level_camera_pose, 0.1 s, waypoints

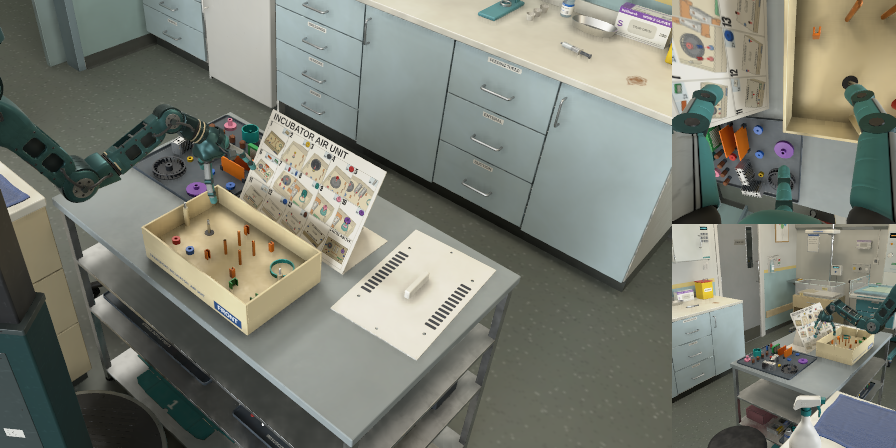R -259 1138 1532, 22 97 12, -92 24 -30, 148, tips 0 -84 153, 73 42 153, -73 42 153. Base. Camera 1308, 3 65 76, 100 -4 0
R435785633522597512408524470148t500500500i500500500m500500500 B500500500

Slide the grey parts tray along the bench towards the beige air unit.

R421785655524595519417530453148
